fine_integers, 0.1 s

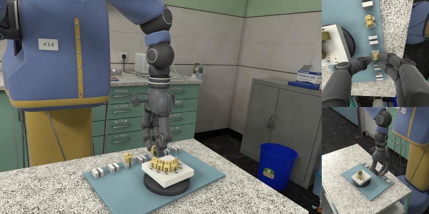R 571 201 907, 4 1 -100, -100 6 -4, 15, tips 0 -20 176, 15 18 178, -15 17 178. Base. Camera 1118 -103 1201, -84 48 -27, 48 88 6
57129,20124,90722,-21352,22610,-339,1480,0,-1961,17619,1517,1798,17805,-1517,1739,17827,0,0,0

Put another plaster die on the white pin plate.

57090,20056,90532,-21456,22519,-314,711,0,-1573,17618,1517,1310,17804,-1517,1250,17826,0,2,3
